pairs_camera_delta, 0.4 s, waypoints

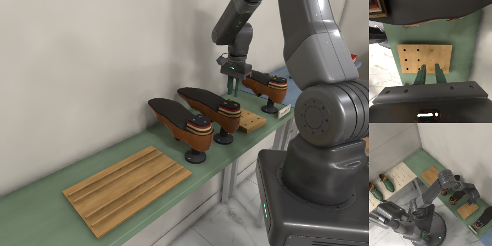R 195 -121 1002, 0 87 50, -70 -35 62, 22. Camera 519, 0 -86 -50

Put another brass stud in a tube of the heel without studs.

position x=+6 y=+5 z=+79 rotation rx=+0.4 ry=+0.0 rz=+0.0
